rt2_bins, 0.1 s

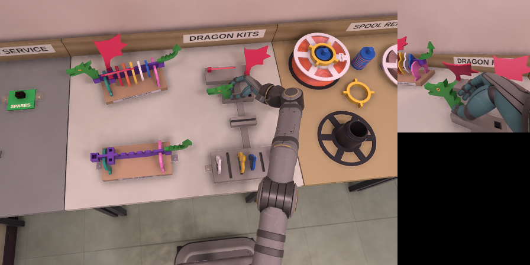R 692 -48 65, 0 76 -65, 100 0 0, 21, tips 13 23 104, 18 56 106, 4 56 105. Base. Camera 213 139 981, 35 -6 -93, -11 -99 3

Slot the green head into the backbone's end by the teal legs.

0 128 129 126 128 128 128 189 128 128 128 128 128 128 128 128 128 128 128 128
